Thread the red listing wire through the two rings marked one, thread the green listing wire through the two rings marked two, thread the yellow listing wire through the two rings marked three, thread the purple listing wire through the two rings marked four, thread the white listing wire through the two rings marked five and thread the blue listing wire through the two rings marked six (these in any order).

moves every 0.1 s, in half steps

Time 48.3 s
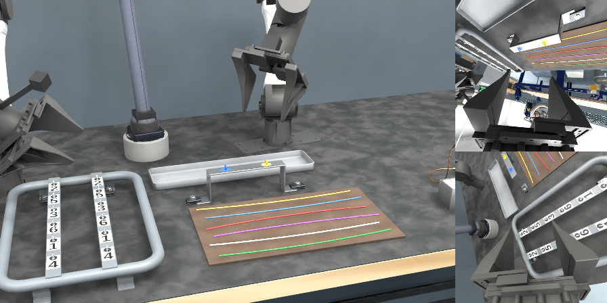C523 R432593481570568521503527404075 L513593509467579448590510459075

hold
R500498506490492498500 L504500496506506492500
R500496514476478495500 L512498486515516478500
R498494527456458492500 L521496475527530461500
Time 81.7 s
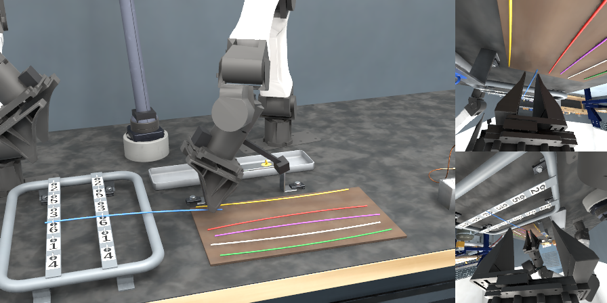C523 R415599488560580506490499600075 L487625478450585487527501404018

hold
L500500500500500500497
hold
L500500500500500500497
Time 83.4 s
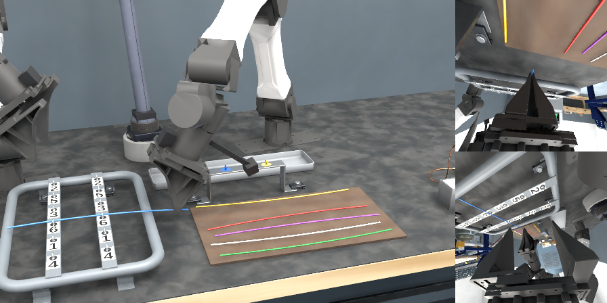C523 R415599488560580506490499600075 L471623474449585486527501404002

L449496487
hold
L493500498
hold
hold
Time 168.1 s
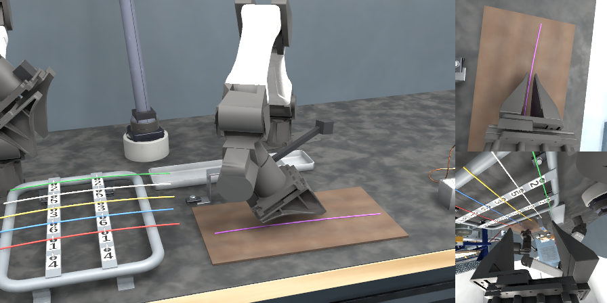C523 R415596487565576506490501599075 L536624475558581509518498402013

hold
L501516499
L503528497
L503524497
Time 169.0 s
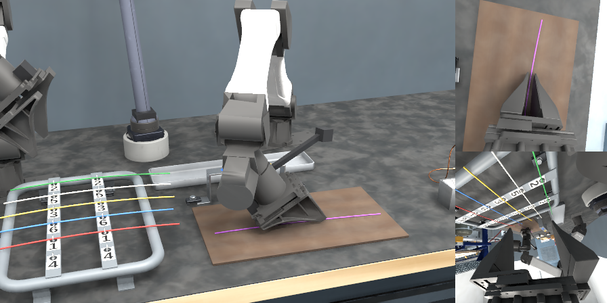C523 R415596487565576506490501599075 L537627475558581509518498402011

L499506499501500501497
hold
L499506499499500501497
hold
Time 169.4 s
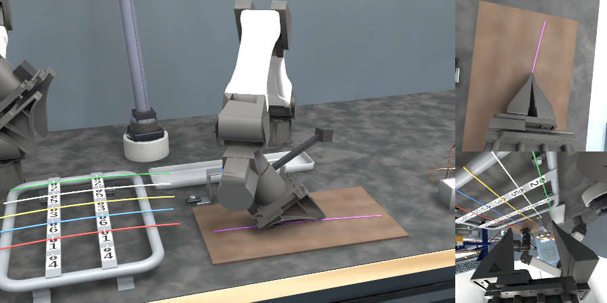C523 R415596487565576506490501599075 L537627475559580509517498402000

hold
hold
L497494500498500513500
L497480500496500523500
L487468495493500531500
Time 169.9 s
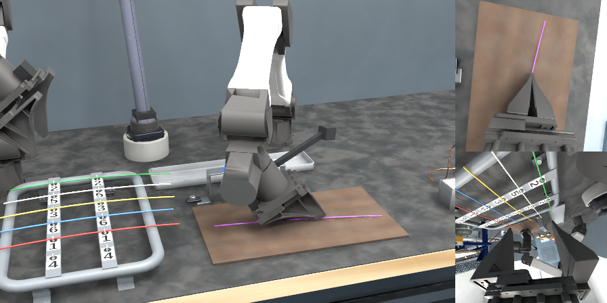C523 R415596487565576506490501599075 L537626475554583509517499402000

L469466488491498531500
L439474475487496521500
L411484466483494508500
L391492460482494501500
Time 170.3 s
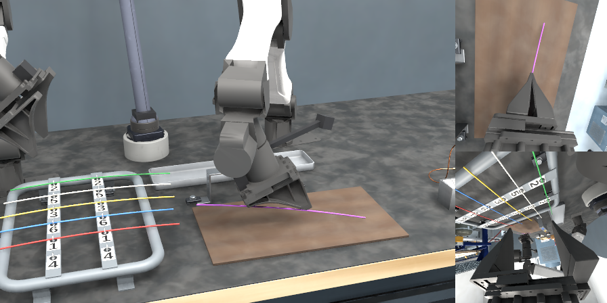C523 R415596487565576506490501599075 L527621471543590502520493402000

L387498461482494501500
L385498462482494498500
L389498464482494495500
L413504472483494491500
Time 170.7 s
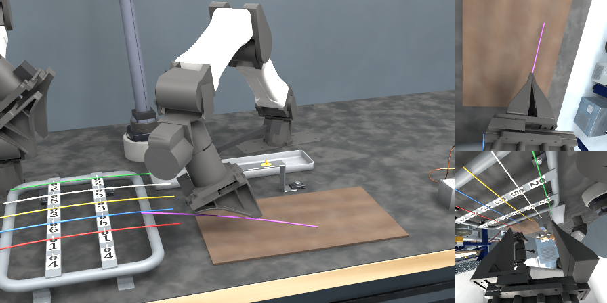C523 R415596487565576506490501599075 L506620463543590492523480405000

L440512482485494487500
L465516492486494485500
L480516497489496486527
L492510500492498488500
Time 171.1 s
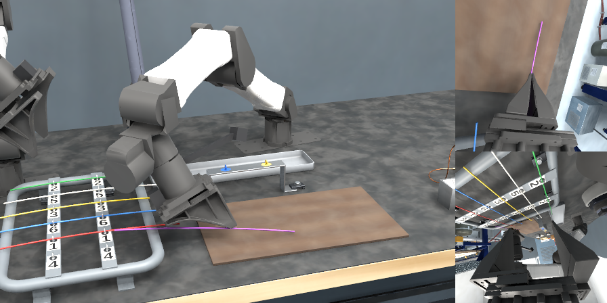C523 R415596487565576506490501599075 L497622460550585486524470408011

L497506500
hold
L500502500501500501500
L501496499501500513500
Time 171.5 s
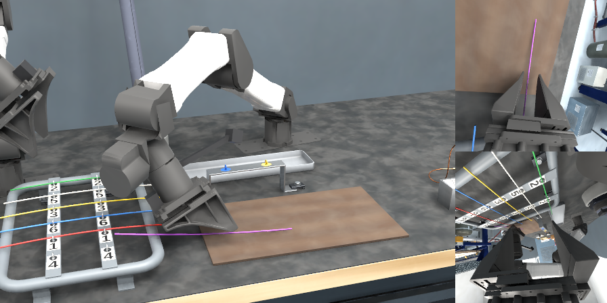C523 R415596487565576506490501599075 L497623460552584484524468408027

L500492500501502527500
L500492500501506554500
L497498500500510576500
L497504500500514591500
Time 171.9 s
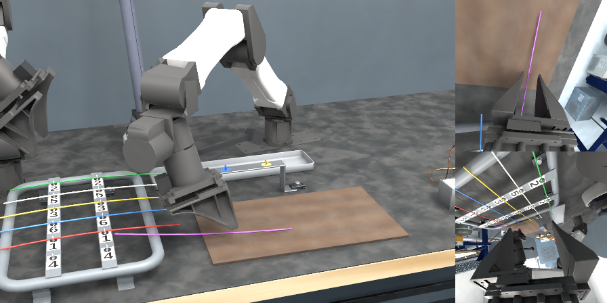C523 R415596487565576506490501599075 L497622460525596484530477407027

L496506501500516596500
L497508503500514593500
L499506501500512588500
L499506501499510572500
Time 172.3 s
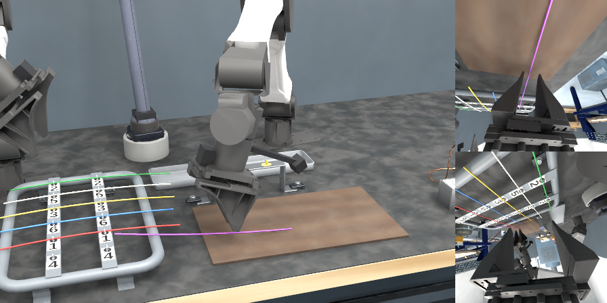C523 R415596487565576506490501599075 L497624461465593484530495405027

L499502501498510554500
L500500500499506531500
hold
hold
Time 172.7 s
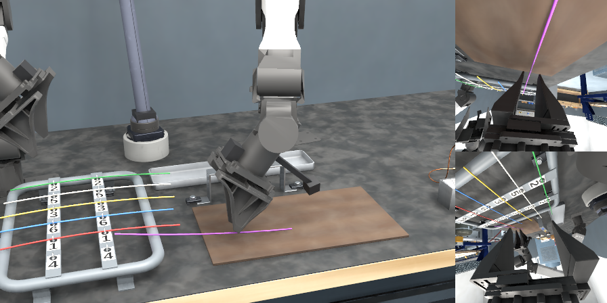C523 R415596487565576506490501599075 L497624461443581486527502404027

L499500499
L497502500
L494510500
L493520498
L490526498500502500500
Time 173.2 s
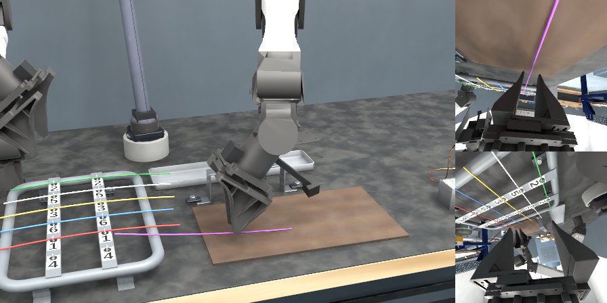C523 R415596487565576506490501599075 L496626461443581486527502404027

L490526498
L492518500
L497510500500500497500
hold
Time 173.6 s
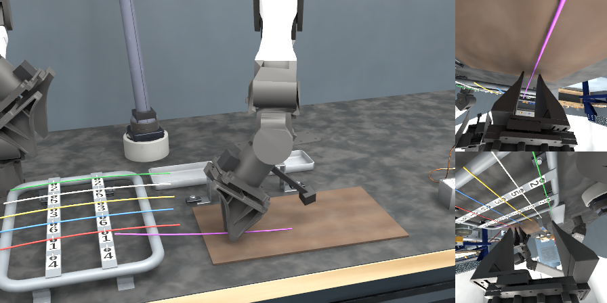C523 R415596487565576506490501599075 L495629461443581486526502403027

L500504500500500500497
L500502500500500500500
L500502500500500500497
hold
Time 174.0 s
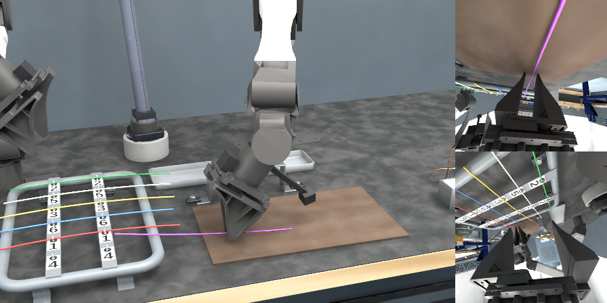C523 R415596487565576506490501599075 L495629461444582486526502403021

L499502499500500500497
hold
L500502500500500500497
hold
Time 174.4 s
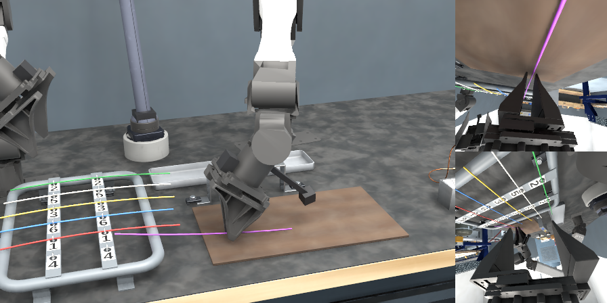C523 R415596487565576506490501599075 L495629461444582486526502403015

L500502500500500500497
hold
L500502500500500500497
hold
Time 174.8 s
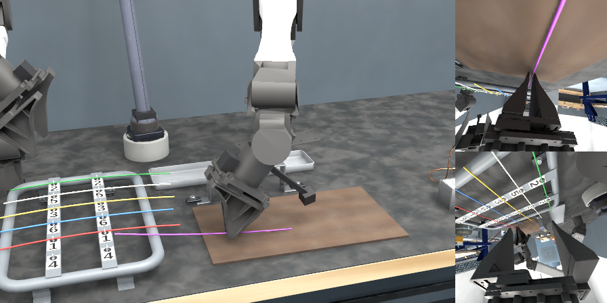C523 R415596487565576506490501599075 L495629461444582486526502403008

L500502500500500500497
hold
L500498500
L506476500501500499500
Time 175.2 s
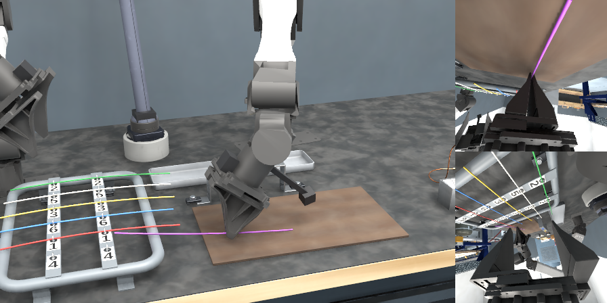C523 R415596487565576506490501599075 L495629461444582486526501403002

L513452499
L526448484502502496500
L536462466500502494500
L525490465
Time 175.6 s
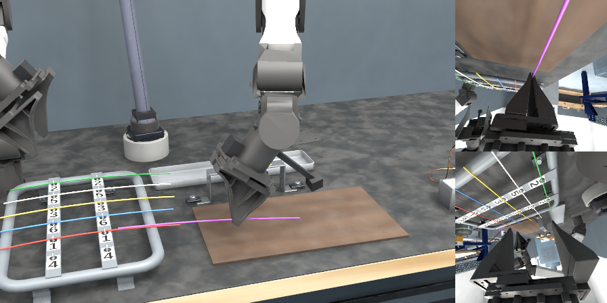C523 R415596487565576506490501599075 L499621458445583487525502403002

L506512475
L499518487501502499500
hold
hold
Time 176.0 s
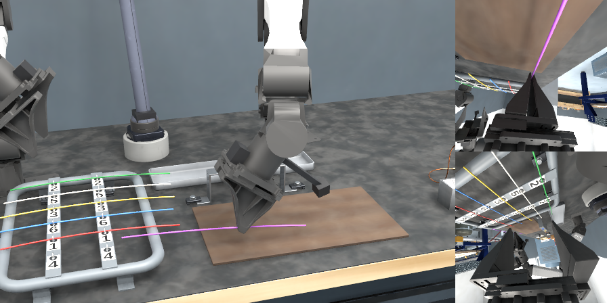C523 R415596487565576506490501599075 L500623454446583488525502403002

hold
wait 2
L496504498502500496500
L490504498502500493500
L489504497503500492500
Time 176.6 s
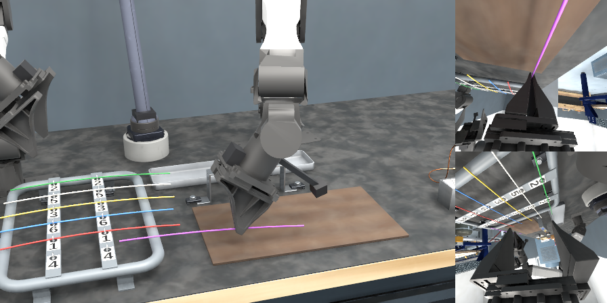C523 R415596487565576506490501599075 L498623454448584488524501403002

L489506497503498492500
hold
hold
L499502501501500499500
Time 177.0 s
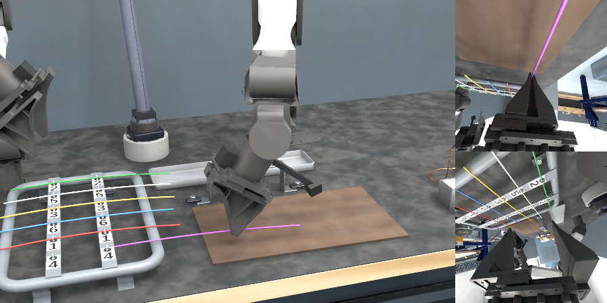C523 R415596487565576506490501599075 L497624453450586489525502403002

L500502500
hold
L500502500
L493500498
L485500495
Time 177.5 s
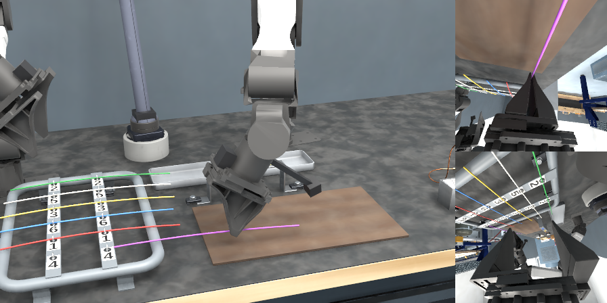C523 R415596487565576506490501599075 L496623453450586489525502403002

L480500494
L478502494
L476502495
L475502494
